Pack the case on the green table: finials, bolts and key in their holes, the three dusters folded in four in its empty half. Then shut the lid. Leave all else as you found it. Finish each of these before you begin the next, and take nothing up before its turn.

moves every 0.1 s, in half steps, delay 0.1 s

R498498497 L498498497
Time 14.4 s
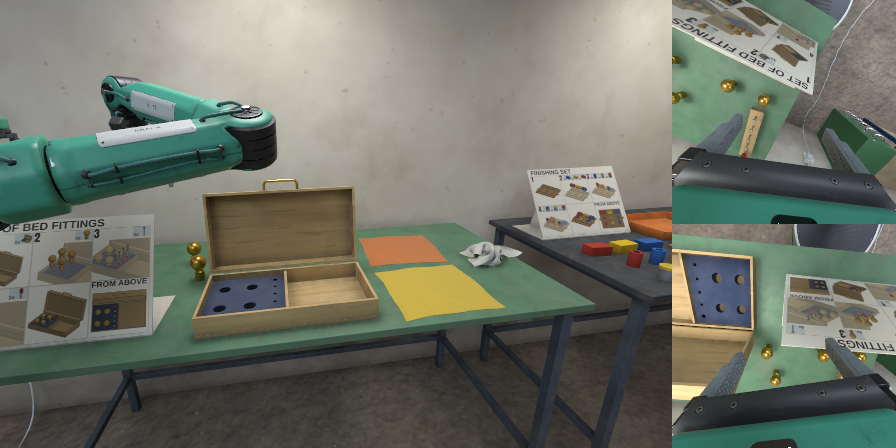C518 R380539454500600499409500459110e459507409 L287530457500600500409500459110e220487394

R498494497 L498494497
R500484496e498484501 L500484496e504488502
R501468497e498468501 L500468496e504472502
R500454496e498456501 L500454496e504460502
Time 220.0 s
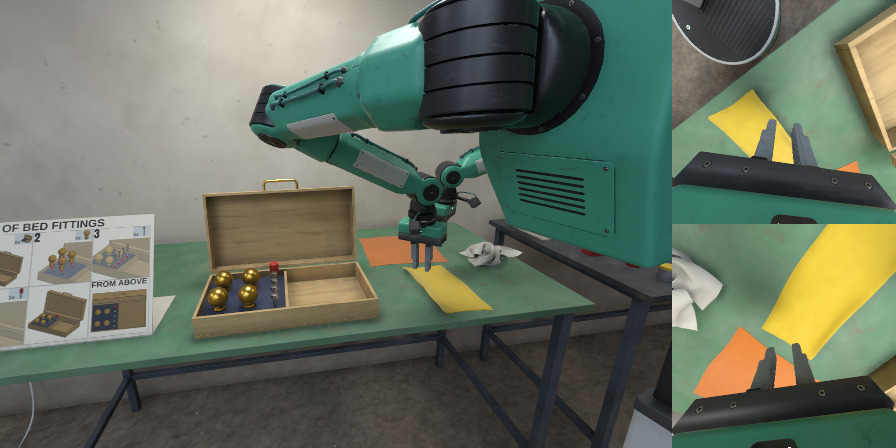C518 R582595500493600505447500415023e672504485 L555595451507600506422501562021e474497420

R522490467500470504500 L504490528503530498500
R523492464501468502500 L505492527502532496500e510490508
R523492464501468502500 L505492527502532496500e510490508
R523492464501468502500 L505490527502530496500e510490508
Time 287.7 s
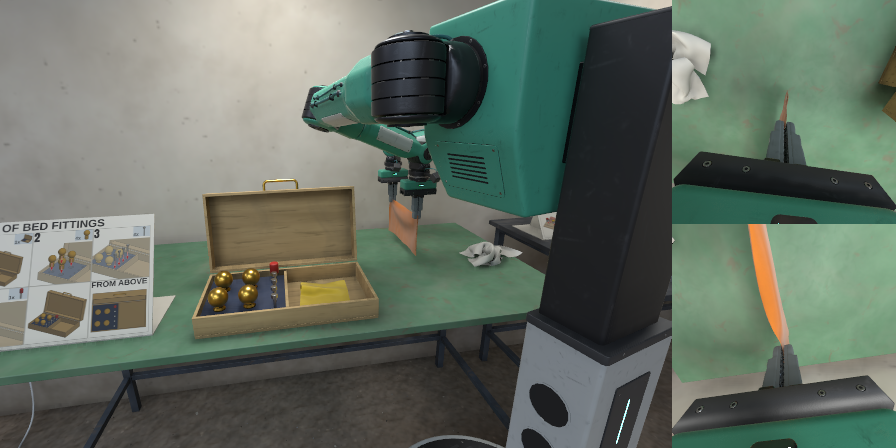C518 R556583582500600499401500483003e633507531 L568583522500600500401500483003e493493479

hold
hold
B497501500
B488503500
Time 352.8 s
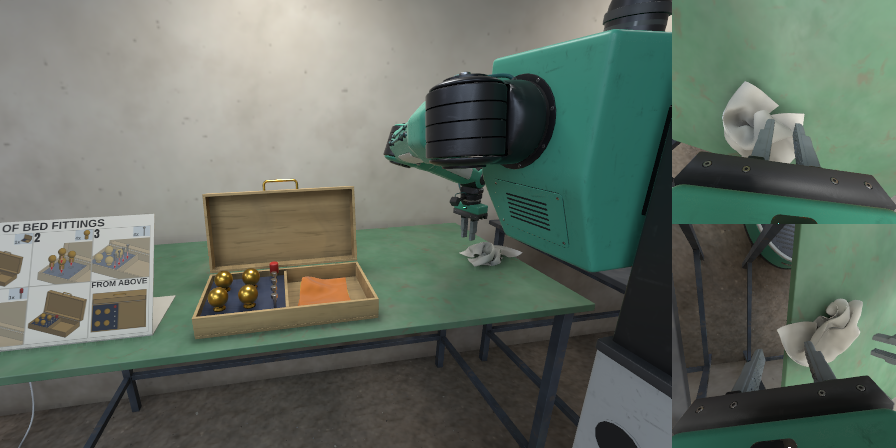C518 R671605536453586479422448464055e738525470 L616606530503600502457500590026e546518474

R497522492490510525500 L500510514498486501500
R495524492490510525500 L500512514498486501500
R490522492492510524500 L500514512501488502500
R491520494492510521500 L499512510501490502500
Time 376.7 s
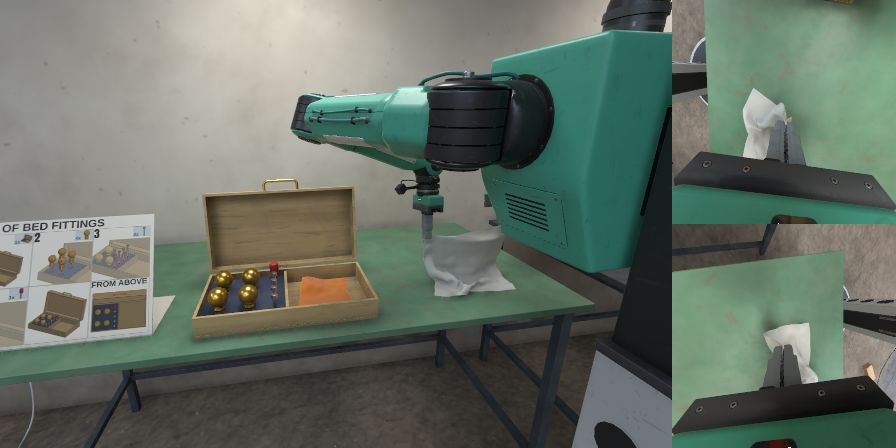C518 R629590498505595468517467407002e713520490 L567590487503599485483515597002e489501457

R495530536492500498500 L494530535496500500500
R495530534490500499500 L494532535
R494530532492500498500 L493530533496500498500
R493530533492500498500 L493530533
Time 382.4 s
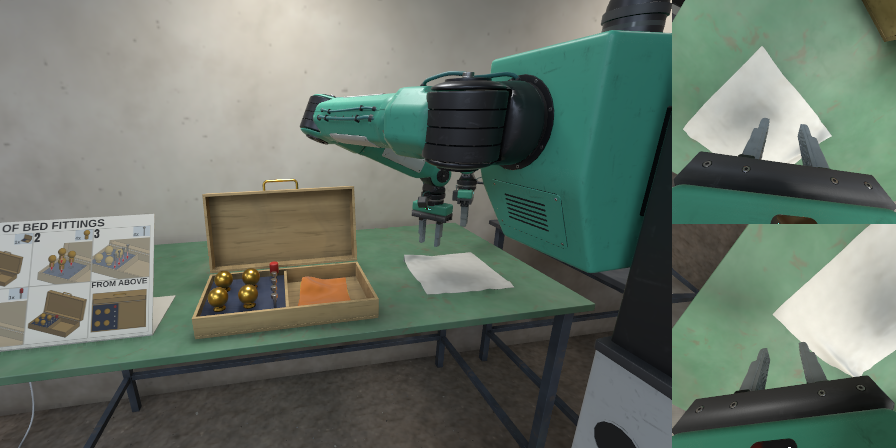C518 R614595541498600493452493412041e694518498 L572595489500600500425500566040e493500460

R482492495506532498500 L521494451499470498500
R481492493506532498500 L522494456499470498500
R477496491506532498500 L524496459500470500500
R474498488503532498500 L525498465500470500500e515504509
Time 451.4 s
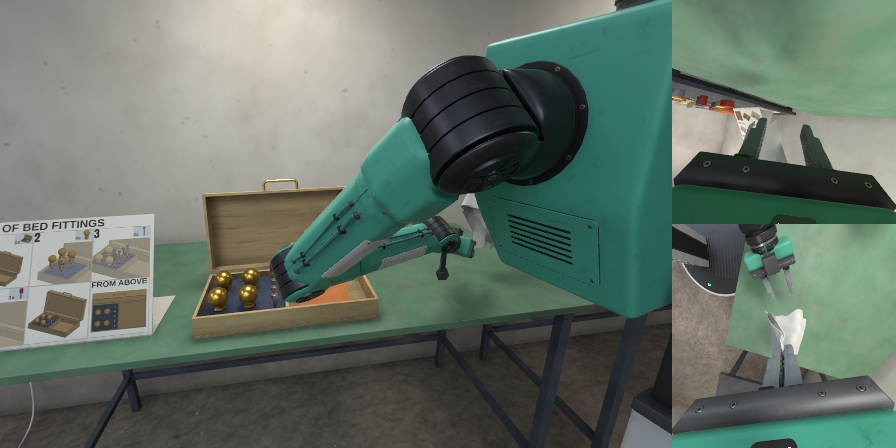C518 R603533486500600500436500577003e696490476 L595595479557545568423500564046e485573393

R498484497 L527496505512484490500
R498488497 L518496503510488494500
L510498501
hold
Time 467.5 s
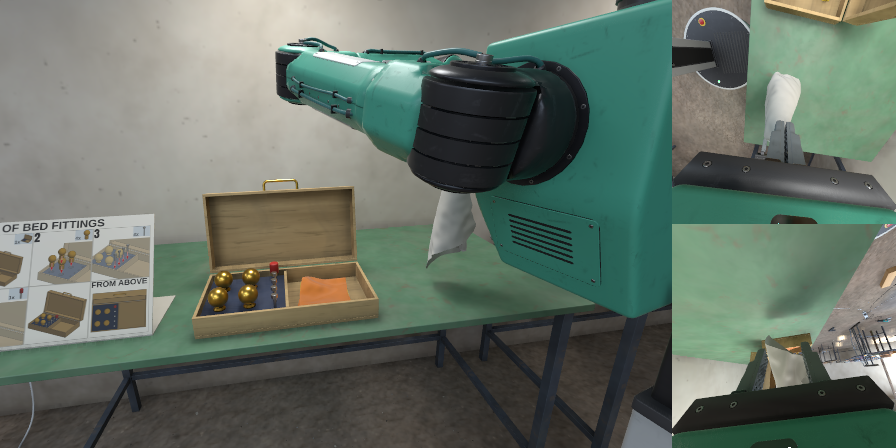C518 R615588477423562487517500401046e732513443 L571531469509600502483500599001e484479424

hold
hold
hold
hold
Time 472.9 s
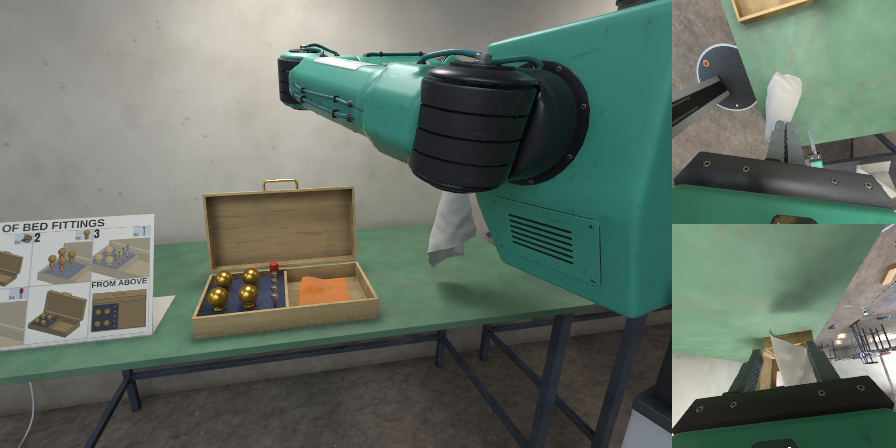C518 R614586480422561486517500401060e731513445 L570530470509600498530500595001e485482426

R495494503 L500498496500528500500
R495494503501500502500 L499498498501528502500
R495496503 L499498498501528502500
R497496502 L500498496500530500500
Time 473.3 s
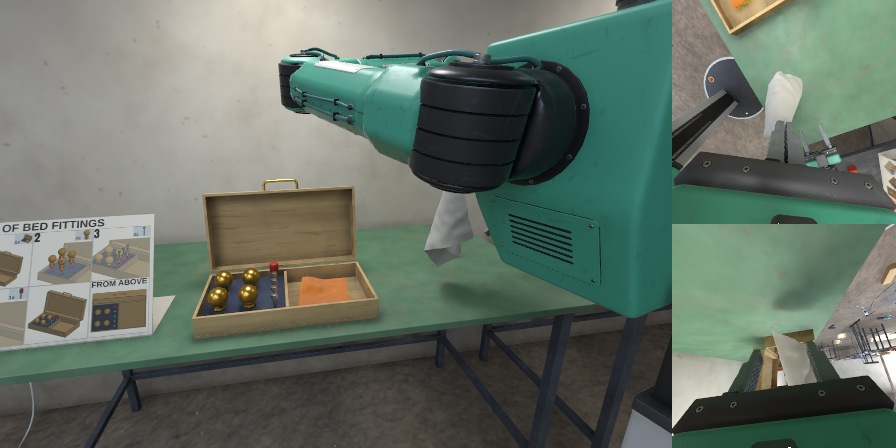C518 R613586482421560487517500401060e730513446 L571530470507600496549500587001e486483427

R497494502 L500498496500530500500
R495494503 L498498497500528500500
R495494503 L498498497500528500500
R495494503499500503500 L498498497500528500500e508502505
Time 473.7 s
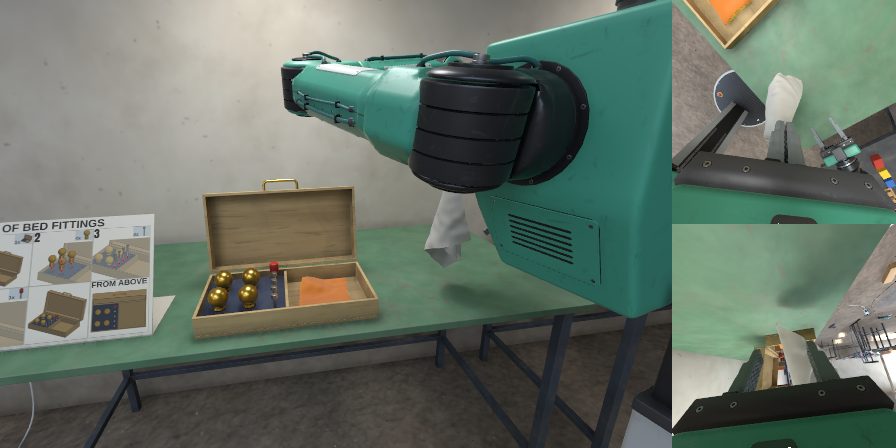C518 R613585483421560486517500401060e730514446 L571530470506600494566500575001e487485427

R495494503 L500498496500528500500
R495496503 L500498496500528500500
R495496503 L498498497500528500500
R495494503 L499498498500528500500
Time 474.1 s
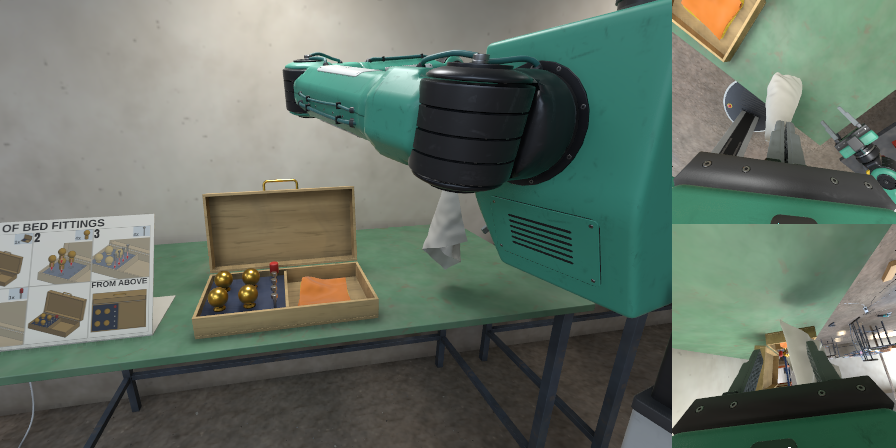C518 R612585484421559486517500401060e729514447 L571530469505600493580500560001e487485428

R495494503501500502500 L499498498502528499500
R495494503 L500498496500528500500
R495496503 L500498496500528500500e507498503
R495494503498500501500 L500498496500528500500
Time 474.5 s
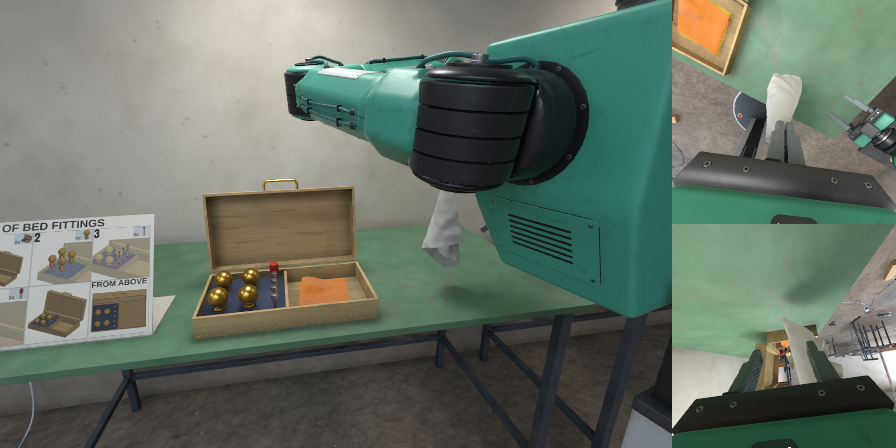C518 R611584485420559486517500401060e729514448 L571530470504600492590500543001e488486429

R494494502 L498498497500528500500
R494496502 L498500497500526500500
R494496502501500502500 L499498498500524500500
R497496502 L499498498500518500500
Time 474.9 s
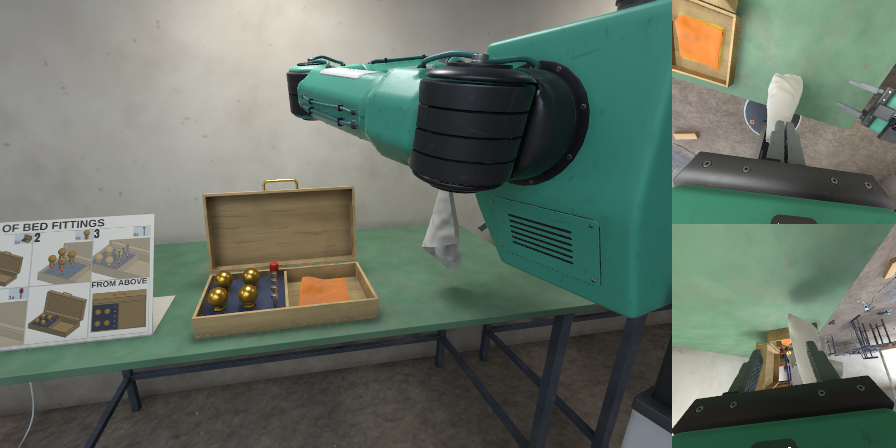C518 R610583486420558486517500401060e728515449 L571530470502600491597500525001e489487429

L500498496500512500500
R499496498 L500498496502506499500
L498498497
hold
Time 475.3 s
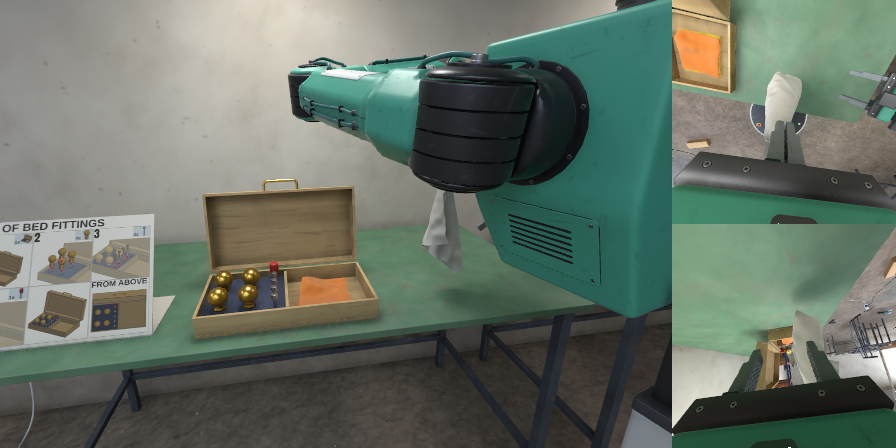C518 R610583487419557486517500401060e728515449 L571530470502600492598500517001e489487429

hold
hold
L500498496500502500500
hold
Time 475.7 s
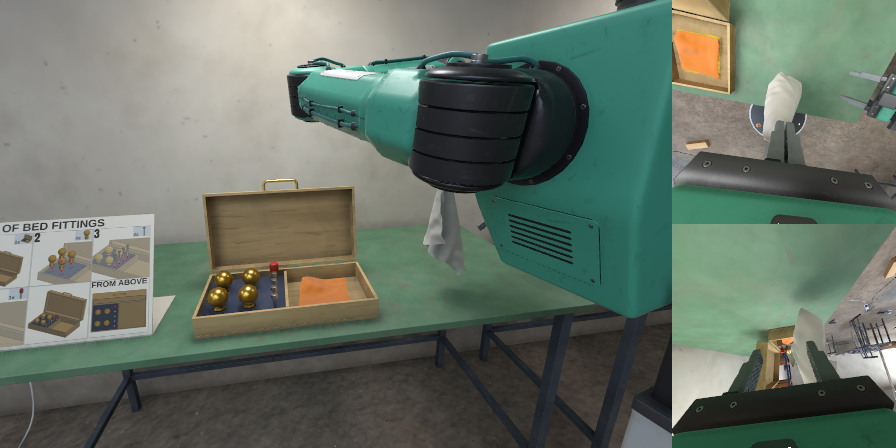C518 R610583487419557486517500401060e728515449 L571530470502600492598500518001e489487429

hold
hold
hold
hold
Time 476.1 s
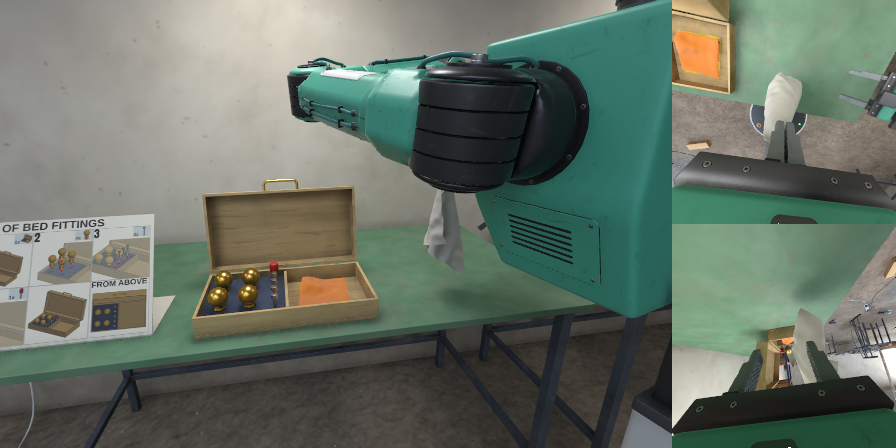C518 R610583487419557486517500401060e728515449 L571530470502600492599500517001e489487429

hold
hold
hold
hold
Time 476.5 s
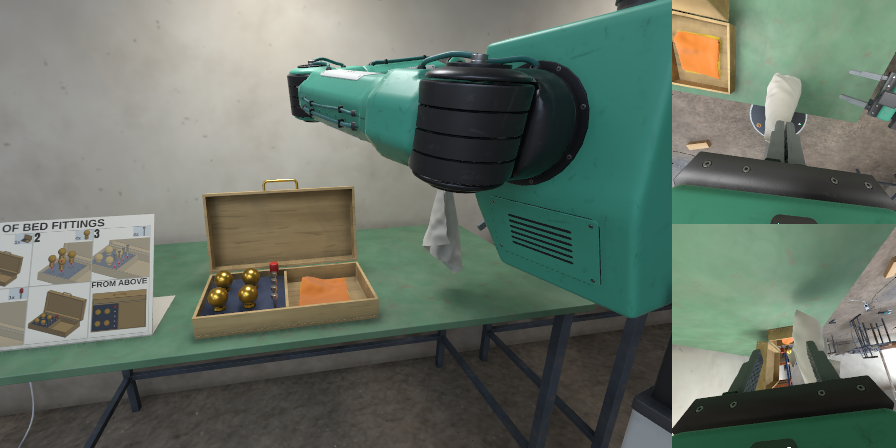C518 R610583487419557486517500401060e728515449 L571530470502600492599500517001e489487429

hold
hold
hold
hold
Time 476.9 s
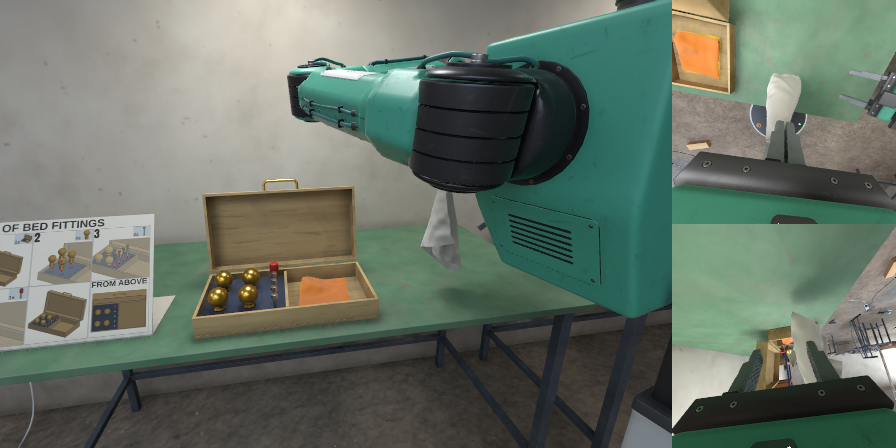C518 R610583487419557486517500401060e728515449 L571530470502600492599500517001e489487429

hold
hold
hold
hold
R498496494500500500486 L499498498500496500500
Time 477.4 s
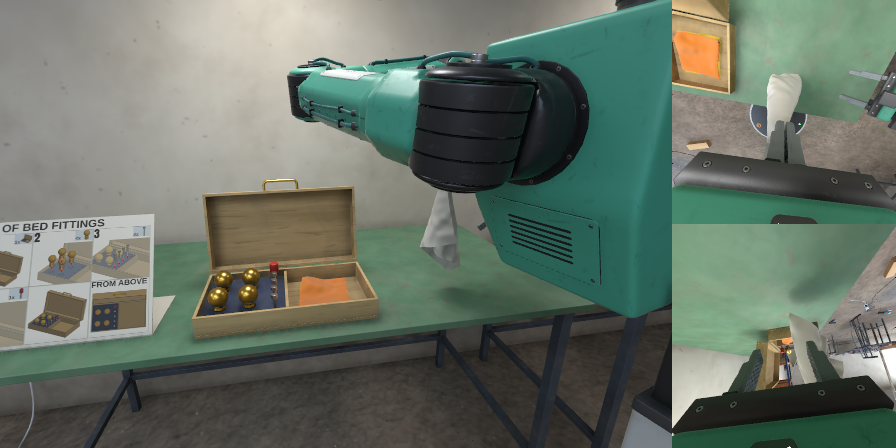C518 R610583487419557486517500401060e728515449 L571530470502600492599500517001e489487429

R499494491 L497498499500490500500
R501492487499500503500 L497498499500484500500
R502490485 L497498499500480500500
R502488480 L498498501500476500500
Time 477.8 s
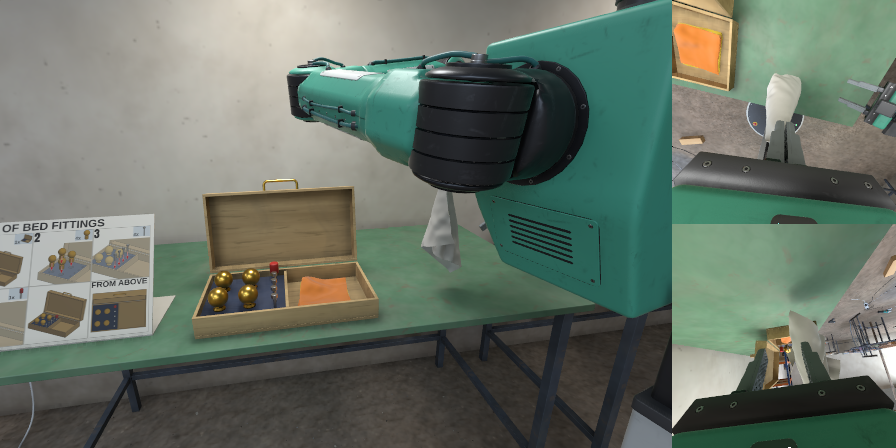C518 R610582485419556486517500401046e729514447 L571530470503600492596500527001e489487429

R502486480501500502500 L498498501500474500500
R502486480499500503500 L498498501500472500500e499494498
R501486478499500503500 L498498501500472500500
R501486478499500503500 L498498501500472500500
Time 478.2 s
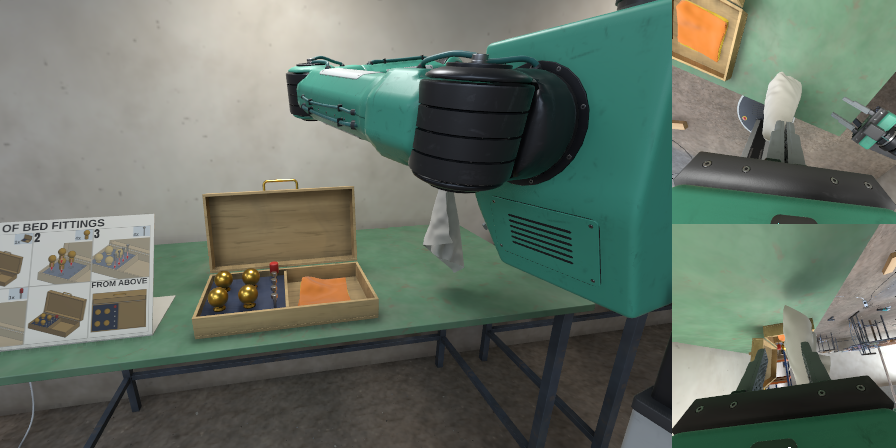C518 R611579481418555486517500401046e731513445 L570530471504600492589500545001e489486429

R502486480499500503500 L498498501500474500500
R501488478499500503500 L498498501500472500500
R501488478499500503500 L498498501500472500500
R498490478 L498498501500472500500
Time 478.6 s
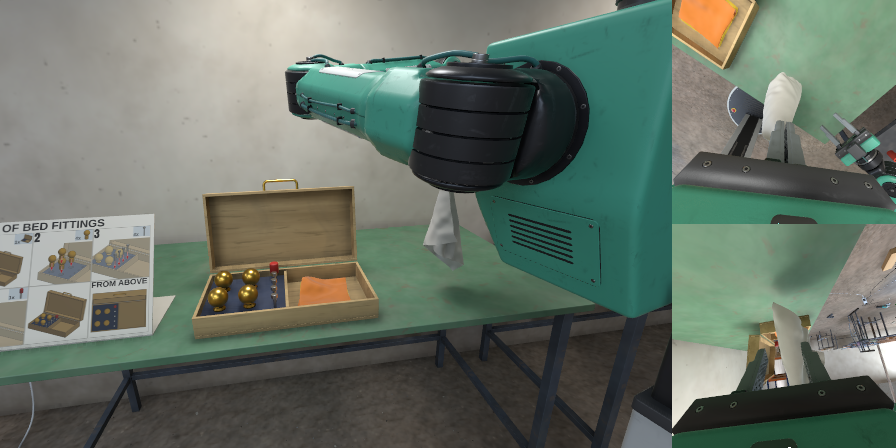C518 R611577477417553486517500401046e733512442 L570530472505600493578500562001e488486428

R496490479499500503500 L498498501502472499500
R495490477 L498498501502472499500e499492498
R493490478501500502500 L498498501500472500500
R493490478501498502500 L498498501500472500500
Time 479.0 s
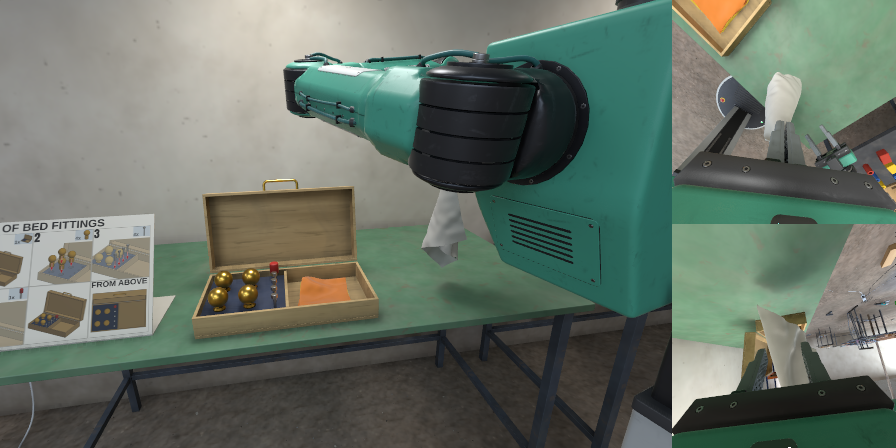C518 R610575473416552486517500401046e734511441 L570530473507600494564500577001e487484428

R492492477499498503500 L498498501500472500500
R492490477499500503500 L497498502500472500500
R493492478 L497498502500474500500
R493492478 L498498501500474500500
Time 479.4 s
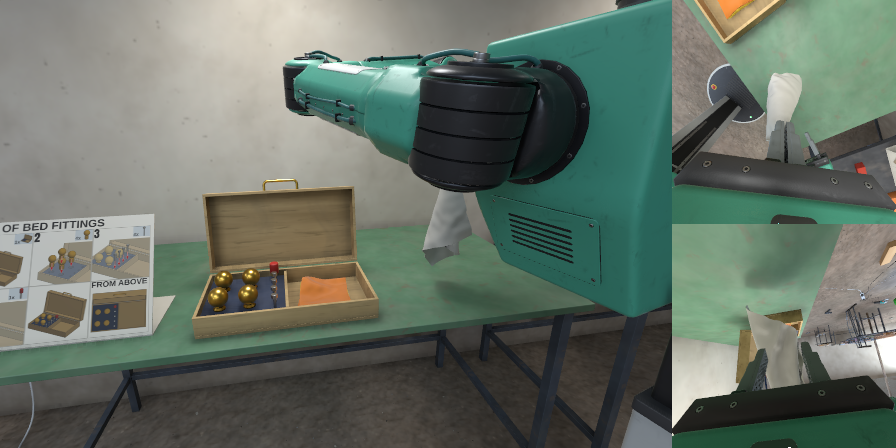C518 R609574469415551485517500401046e734510440 L570531474508600495548500588001e487484428

R494492483 L498498501500476500500
R495494484499500503500 L498498501500482500500
R497496488 L497498499502488499500
R497496492
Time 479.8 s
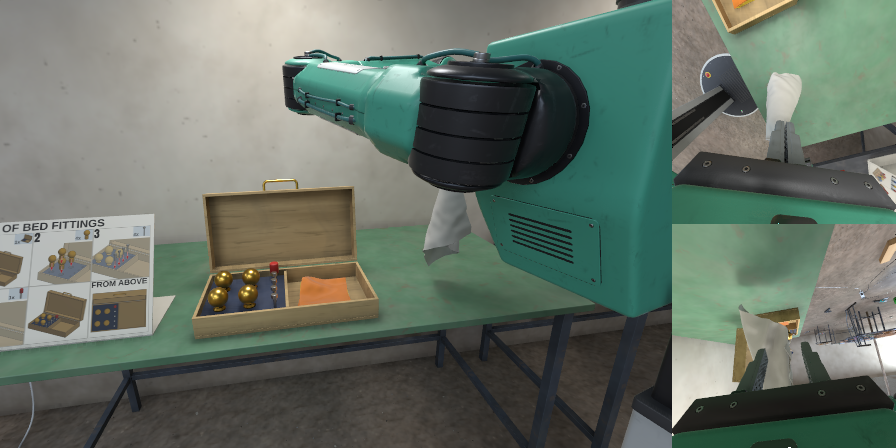C518 R608573466415550485517500401046e735510439 L570530475508600497536500593001e487484427

L500498496500498500500
hold
hold
hold
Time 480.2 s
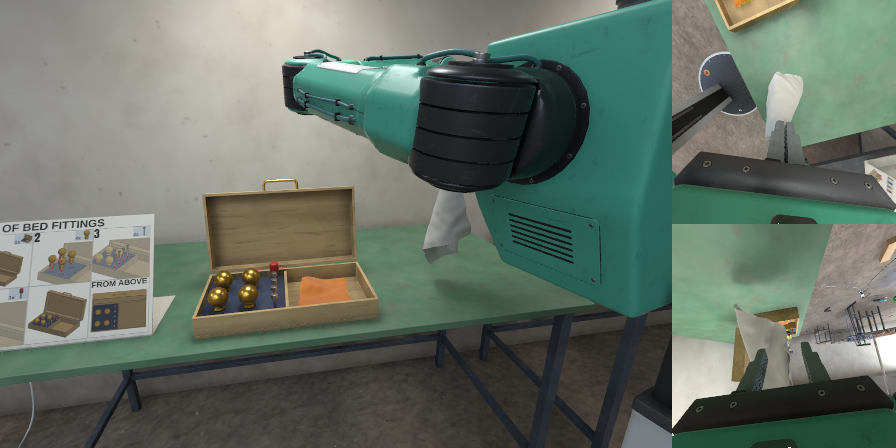C518 R608573466415550485517500401046e735510439 L570530474508600497535500594001e487484427

hold
L498498497
Le502494499
hold
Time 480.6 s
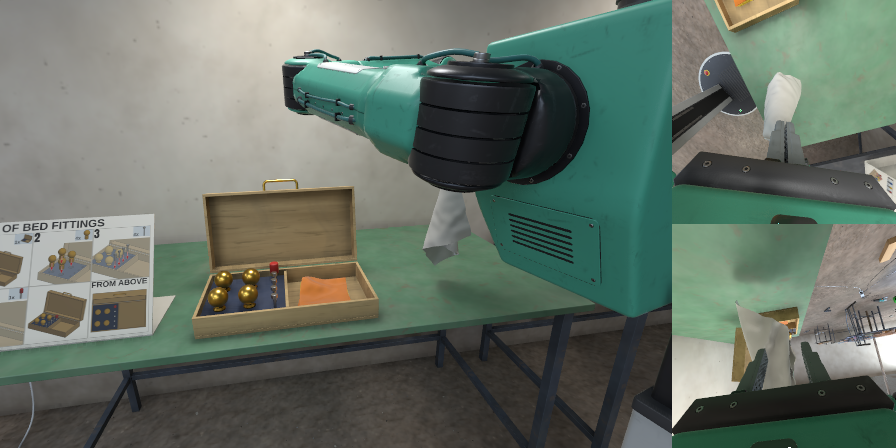C518 R608573466415550485517500401046e735510439 L570531474508600497535500594001e487483427

hold
hold
hold
hold
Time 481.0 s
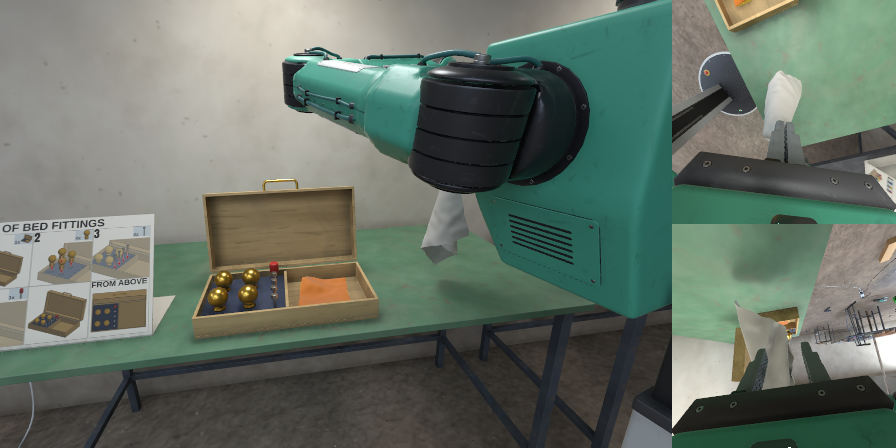C518 R608573466415550485517500401046e735510439 L570530474508600497535500594001e487483427

hold
hold
hold
hold
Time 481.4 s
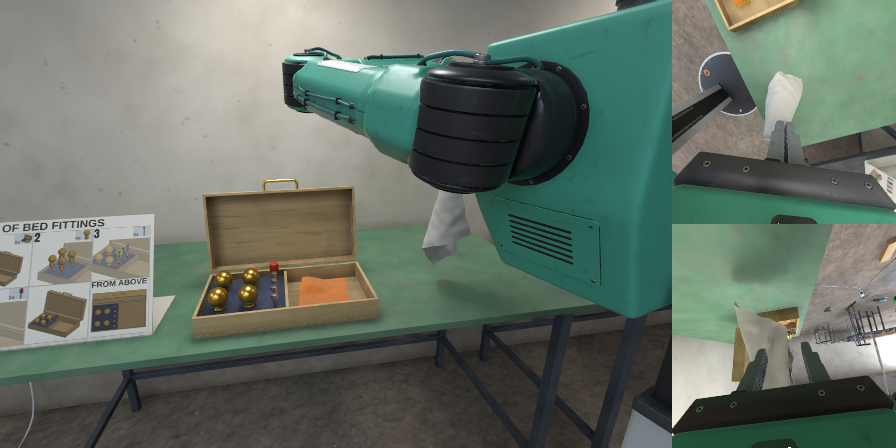C518 R608573466415550485517500401046e735510439 L570530474508600497535500594001e487483427

hold
hold
hold
hold
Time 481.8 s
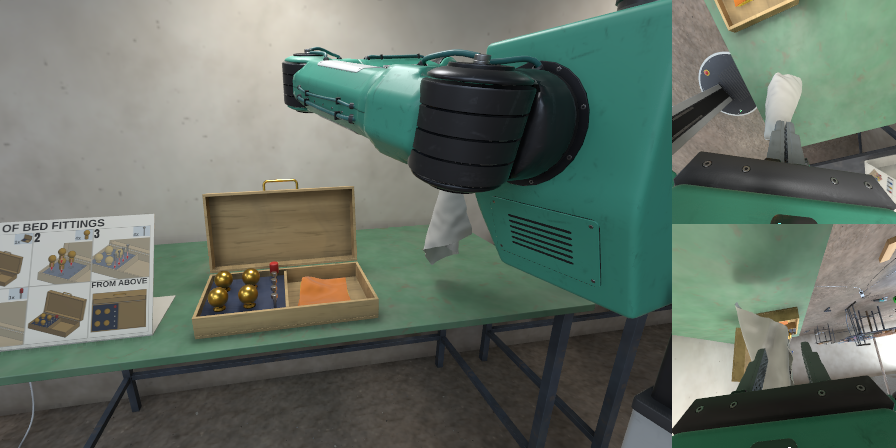C518 R608573466415550485517500401046e735510439 L570530474508600497535500594001e487483427

hold
hold
hold
hold
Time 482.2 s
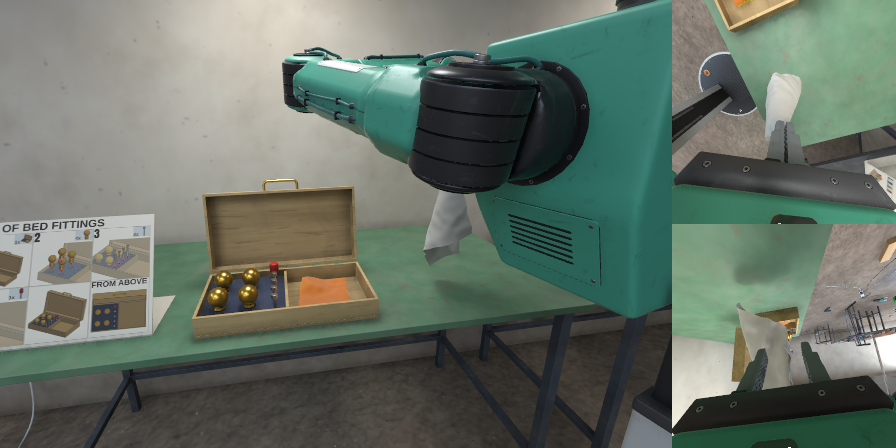C518 R608573466415550485517500401046e735510439 L570530474508600497535500594001e487483427

hold
hold
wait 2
R493498497
R487496494
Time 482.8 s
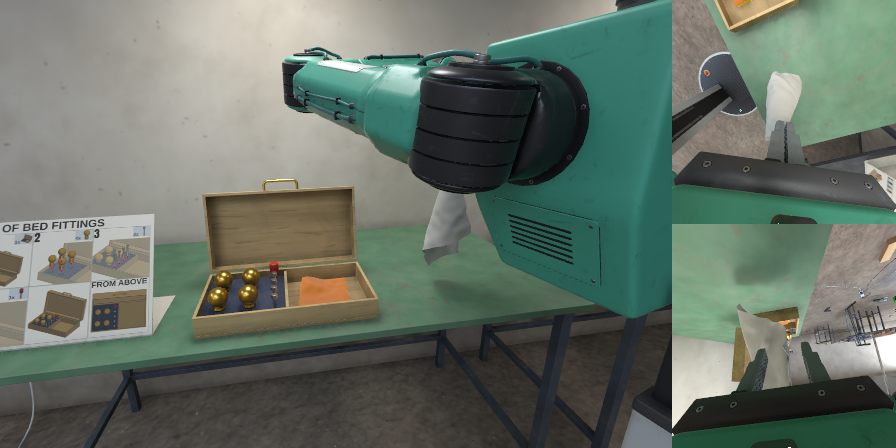C518 R608573466415550485517500401046e735510439 L570530474508600497535500594001e487483427

R479496492
R474496493
R469494491
R466494491
